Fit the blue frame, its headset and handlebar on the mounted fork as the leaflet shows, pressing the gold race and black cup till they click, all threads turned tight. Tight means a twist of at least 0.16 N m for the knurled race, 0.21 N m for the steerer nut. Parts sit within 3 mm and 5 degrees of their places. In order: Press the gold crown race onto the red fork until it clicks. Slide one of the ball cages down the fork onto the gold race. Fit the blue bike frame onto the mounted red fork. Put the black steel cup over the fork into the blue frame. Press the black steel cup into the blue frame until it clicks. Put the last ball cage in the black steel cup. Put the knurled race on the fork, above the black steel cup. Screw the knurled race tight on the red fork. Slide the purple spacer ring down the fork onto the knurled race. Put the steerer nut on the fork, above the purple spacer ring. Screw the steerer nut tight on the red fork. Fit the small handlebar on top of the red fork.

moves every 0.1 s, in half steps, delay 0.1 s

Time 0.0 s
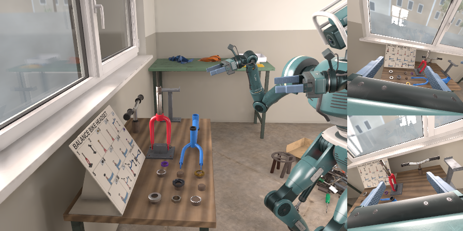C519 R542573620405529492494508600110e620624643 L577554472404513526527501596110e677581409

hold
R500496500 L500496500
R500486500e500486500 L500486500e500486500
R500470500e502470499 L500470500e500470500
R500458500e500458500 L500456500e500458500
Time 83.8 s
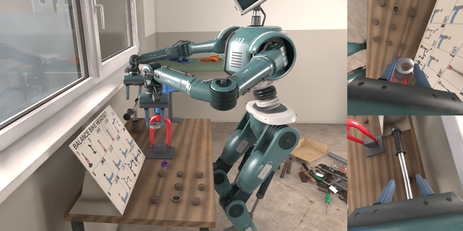C519 R440612638497589454400500508056e513552685 L479604521500600500400500502046e537560473

L500424582501492497500e455438539
L500422582500492500500e458424540
L501424584500494500500e461424548
L499428586502494499500e462434556
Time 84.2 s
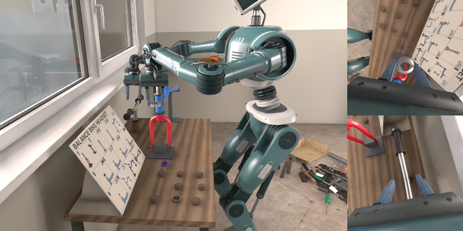C519 R440612638497589454400500508056e513552685 L479587539500600500400500497046e528548482

L498440593502492499500e464436568
L498456600500492500500e466450578
L499474606500492500500e470470583
L500490605500492500500e472486588
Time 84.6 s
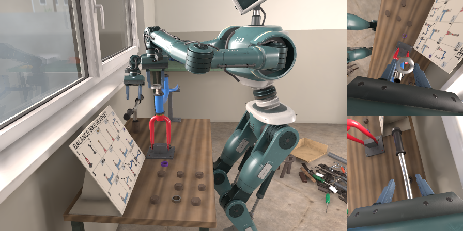C519 R440612638497588454400500508056e513552685 L479574558500600500400500491046e520535496

L500500592502494499500e479494579
L499502575502496499500
L500502554
L499500535501498502500
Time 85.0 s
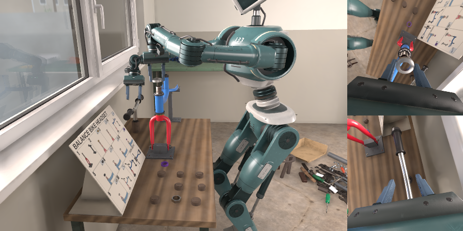C519 R440612638497588454400500508056e513552685 L479573578501600500401501487046e515533513

L498500518
hold
hold
hold
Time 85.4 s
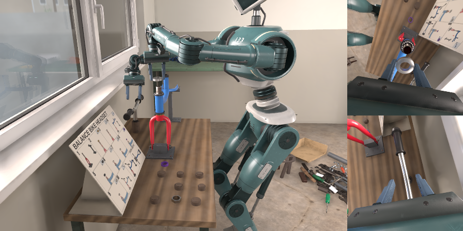C519 R440612638497588454400500508056e513552685 L479574583500600500401500486046e515533517

hold
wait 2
L504502483
L507506467
L508510460
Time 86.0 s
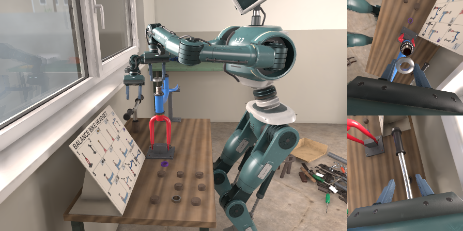C519 R440612638497588453400500508056e513552685 L479574580500600500401500486046e515533516

L508514465
L505518479
L501518491
L499512498
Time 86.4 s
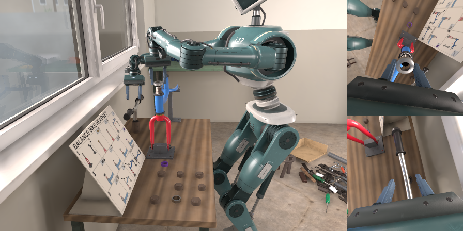C519 R440612638497588454400500508056e513552685 L481577574500600500401500486046e516536509

hold
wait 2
L501502502
L501506502
L501510502
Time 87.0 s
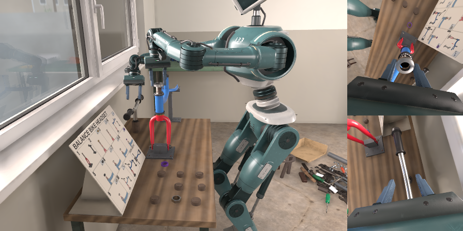C519 R440612638497588454400500508056e513552685 L480578574500600500401500486046e516537508

L501510502
L500510500
L500510500
L500510500
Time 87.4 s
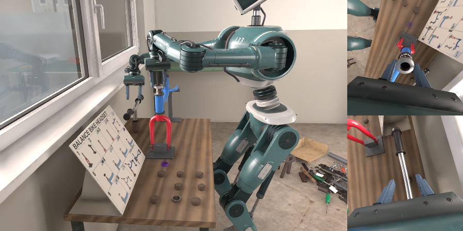C519 R440612638497588454400500508056e513552685 L481580575500600500401500486046e516538508

L500510500
L500510500
L500510500
L502512499
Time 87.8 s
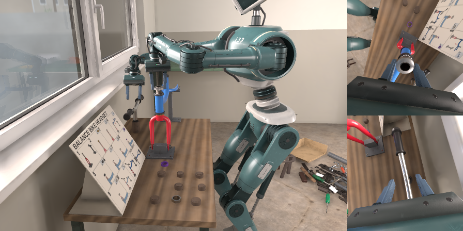C519 R440612638497588454400500508056e513552685 L481583575500600500401500486046e516539508

L502512499
L500510500
L500510500e500500500
L500510500e500500500
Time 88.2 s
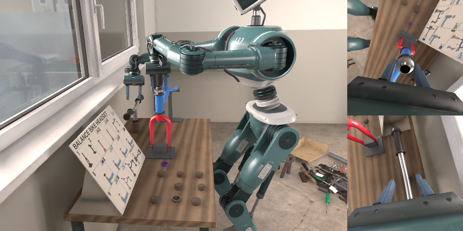C519 R440612638497588454400500508056e513552685 L481585575500600500401500486046e516540508

L500510500
R500500500 L500500500500500500500
hold
hold
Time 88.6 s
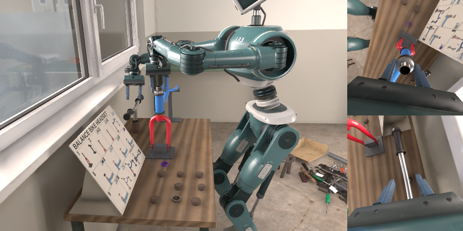C519 R440612638497588454400500508056e513552685 L480586575500600500401500486046e516540508

hold
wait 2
L500500500500504500500
L502500499500532500500
L502500499500564500500
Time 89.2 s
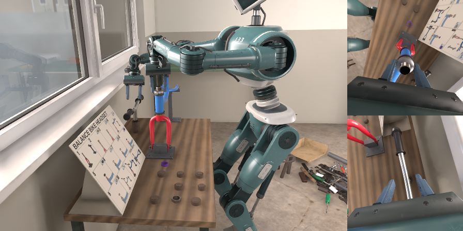C519 R440612638497588454400500508056e513552685 L480586575500600500401500489046e516540508

L502500499500590500500
L502500499503606501500e498498501
L502500499503614501500
L502500499503616503500
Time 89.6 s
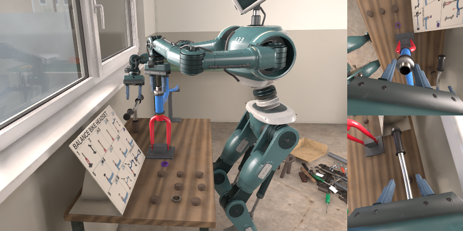C519 R440612638497588454400500508056e513552685 L480586575501600500416501554046e516540508

L502500499503616503500e500500496
L502500499503616503500
L504500499503616503500
L504500499503616503500e500500494
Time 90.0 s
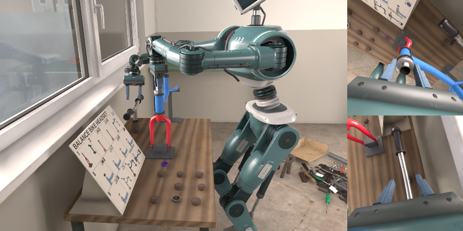C519 R440612638497588453400501508056e513552685 L480586575501600499483501599045e516540509

L504500499505616502500
L503502497504612500500
L503502497504600500500e500500494
L503502497504584499500
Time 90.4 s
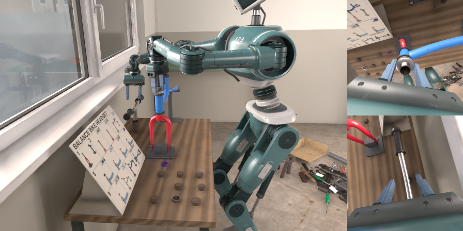C519 R440612638497588453400500508056e513552685 L480586575500600499560501580045e516540509

L503502497502550499500
L503502497501520497500
hold
hold
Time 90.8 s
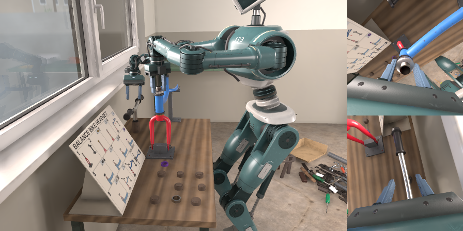C519 R440612638497588453400500508056e513552685 L480586575500600499582501558045e516540508

L500500500500500500500
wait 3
L500500500500500500511
hold
hold
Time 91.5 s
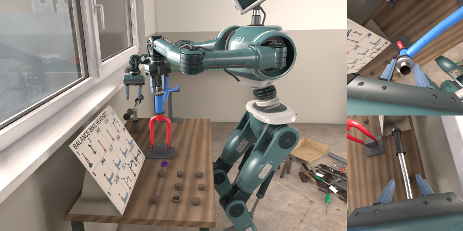C519 R440612638497588454400500508056e513552685 L480586575499600499582501558051e516540509

hold
L500500500500498500500
L501500497501472497500
L503502497500440496500
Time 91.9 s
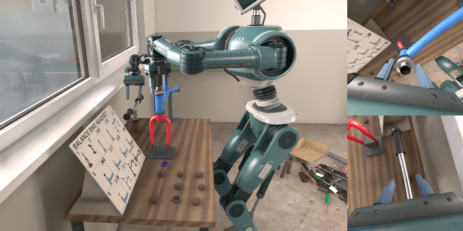C519 R440612638497588454400500508056e513552685 L480586575500600499580501560056e516540509

L501502497499410496500
L500500500497394497500
L500500500497386497500e500498500
L502500499497382497500
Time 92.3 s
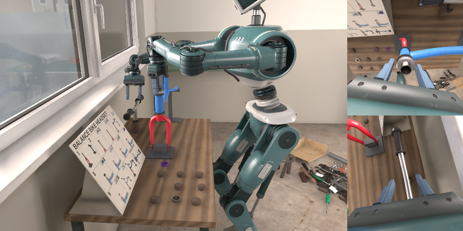C519 R440612638497588454400500508056e513552685 L481586574501600500525500597056e516541508

L500500500497382499500
L500500500497382499500
L500500500497382497500e501498497
L500500500497382497500
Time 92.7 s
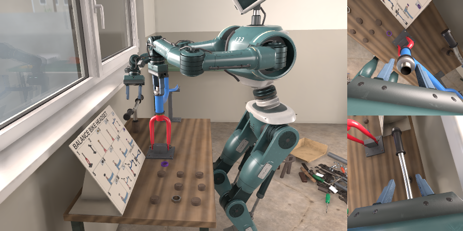C519 R440612638497588454400500508056e513552685 L481586574501600500444501583056e516541508

L500500500497382497500
L500500500497382497500
L500500500497382497500e501500497
L500500500497382499500
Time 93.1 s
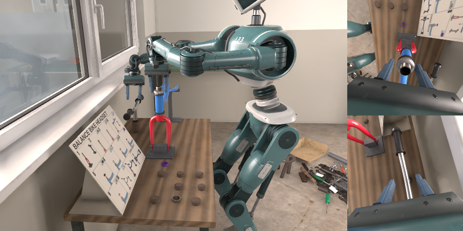C519 R440612638497588454400500508056e513552685 L481586574502600500401502511056e516541508

L500500500497382499500
L500500500499382496500
L499500498499382496500e499496498
L499500498497382497500
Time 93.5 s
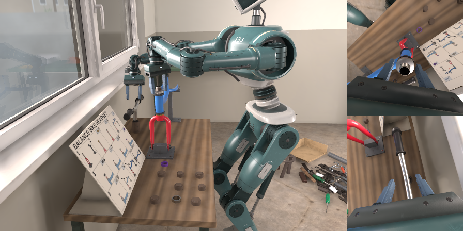C519 R440612638497588454400500508056e513552685 L481586574502600501427502432056e516542508

L500500500497382497500
L501500502497382497500
L502500499497382497500
L501500497497382497500
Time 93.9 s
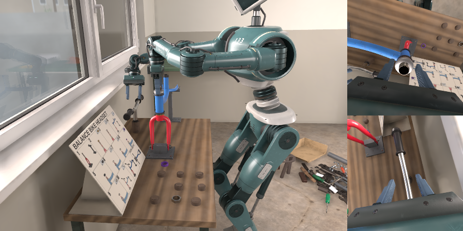C519 R440612638497588454400500508056e513552685 L481586574501600500504500400056e516542508

L499500498497382499500e501500497
L500500500497382499500
L500500500497382497500
L500502500499382496500e500502500
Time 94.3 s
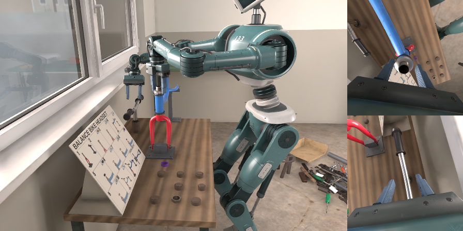C519 R440612638497588454400500508056e513551685 L481586574501600500578500438056e516542508

L498500501499394498500
L500500500497410499500
L502500499497442499500
L500500500
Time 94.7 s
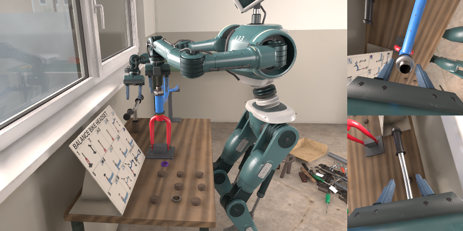C519 R440612638497588454400500508056e513551685 L481586574501600500600499505056e516543508

hold
hold
L500500500500500500460
L500500500500500500460
L500500500500500500460
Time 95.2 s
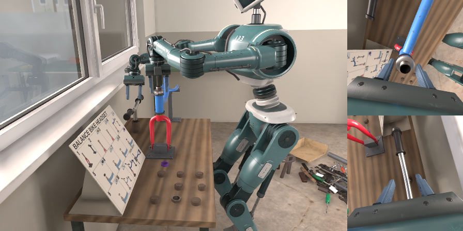C519 R440612638497588454400500508056e513551685 L481586574501600500600499510055e516543508

L503500501501500497460
L503500501502500499490
L503500501500500500490
L503500501499500498490
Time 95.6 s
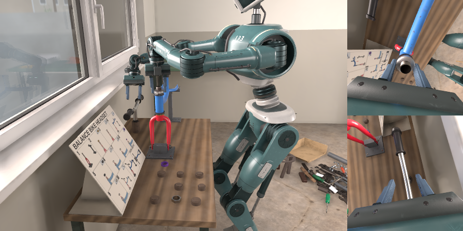C519 R440612638497588454400500508056e513551685 L481586574500600500600500510045e516543508

hold
hold
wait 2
L503500501500534500500
L503500501502570499500
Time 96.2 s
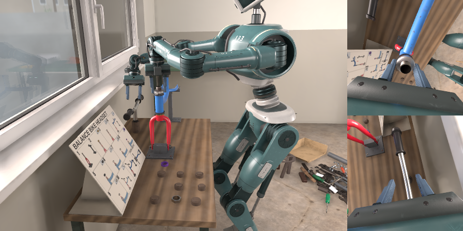C519 R440612638497588454400500508056e513551685 L481586574501600500599499510045e516543508

L503500501503598501500
L504500500503612501500e501496497
L504500500501618502500
L506498500501620504500
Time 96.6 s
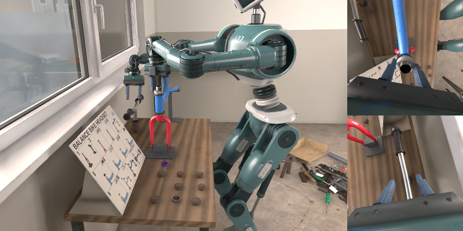C519 R440612638497588454400501508056e513551685 L480586574501600500586499449045e516543508

L506498500503620503500e502494493
L508498499503622501500
L507500497503620501500
L507500495501620502500
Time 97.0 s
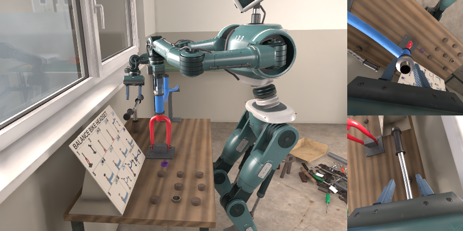C519 R440612638497588453400501508056e513551685 L480586575500600500518500402045e516542508

L507500495503620501500e500494496
L507500495503620501500
L506500493502618499500
L506500493500618500500
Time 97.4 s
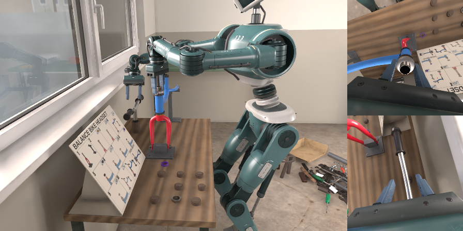C519 R440612638497588453400501508056e513551685 L480586575499600500437500422045e516541508

L504500494500620500500e501498497
L504500494501620502500
L504500494501620502500
L503500492501618502500e500494496
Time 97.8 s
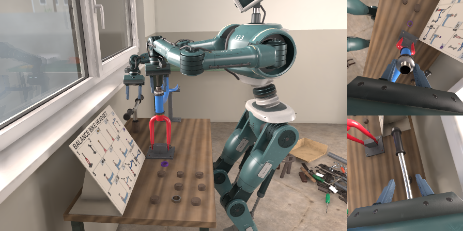C519 R440612638497588453400500508056e513551685 L480586575500600501400500497045e516541508

L502500493501620504500
L502500493501618504500
L502498495501618504500
L500498496502620506500e500492496
